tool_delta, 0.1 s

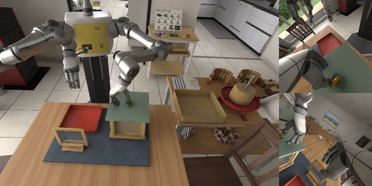R -306 532 650, 9 95 -31, 26 -32 -91, 24, tips 15 30 135, 25 71 135, 6 71 135, -11 71 131. L -60 608 615, 32 95 2, 94 -32 5, 37, tips 14 -25 134, 25 -78 136, 6 -78 135, -11 -79 131. Base. Camera 859, 4 66 75, 100 -6 0

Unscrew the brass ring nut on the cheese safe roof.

R500500500t500500500i500500500m500500500r500499500 L507520507500496513504t499505500r500500500 B500500500
